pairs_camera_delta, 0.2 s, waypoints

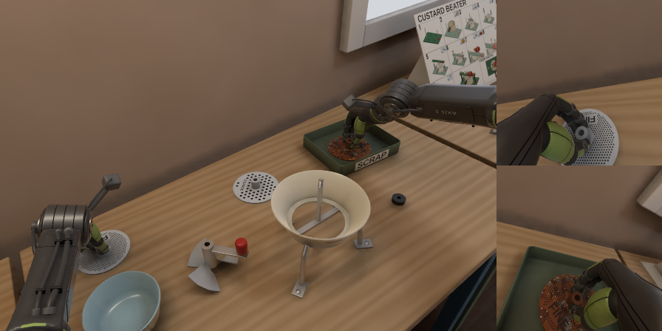R 281 -66 947, -11 75 65, -10 -66 75, 13, tips 15 33 124, 24 61 125, 6 60 125, -10 43 56, -22 42 51. L -315 168 733, 21 60 77, 84 29 -46, 14, tips 15 -32 124, 24 -61 126, 6 -61 125, -10 -40 59, -21 -40 54. Base. Camera 590, -7 -78 -62

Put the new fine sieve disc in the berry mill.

R: position x=+0 y=+0 z=+0 grip=-13 thumb thumb_x=+1 thumb_y=+12 thumb_z=-4 index index_x=-2 index_y=-9 index_z=-3 middle middle_x=+0 middle_y=-5 middle_z=-3 ring ring_x=+0 ring_y=-1 ring_z=+0 little little_x=+1 little_y=+0 little_z=+0 | L: position x=+0 y=+0 z=+0 grip=-14 thumb thumb_x=+1 thumb_y=-9 thumb_z=-2 index index_x=-1 index_y=+6 index_z=-2 middle middle_x=+0 middle_y=+4 middle_z=-1 ring ring_x=+0 ring_y=-1 ring_z=-2 little little_x=+0 little_y=-1 little_z=-1 | base forward=+0 left=+0 turn_left=+0.0
